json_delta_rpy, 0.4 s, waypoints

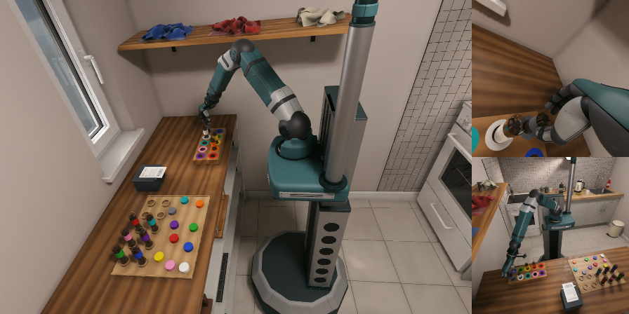R 531 -439 114, 0 -2 -100, 73 -68 2, 37, tips 15 21 124, 21 73 125, 4 73 126. Base. Camera 118 817 870, 16 -76 -62, -99 -13 -10

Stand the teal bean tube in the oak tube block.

{"arm": {"position": {"x": 6.0, "y": 49.0, "z": 51.5}, "rotation": {"roll": -0.1, "pitch": 0.0, "yaw": 3.8}, "grip": 0.40, "thumb": {"thumb_x": 0.1, "thumb_y": -1.0, "thumb_z": 0.0}, "index": {"index_x": -0.2, "index_y": 0.6, "index_z": 0.0}, "middle": {"middle_x": 0.0, "middle_y": 0.6, "middle_z": 0.0}}}
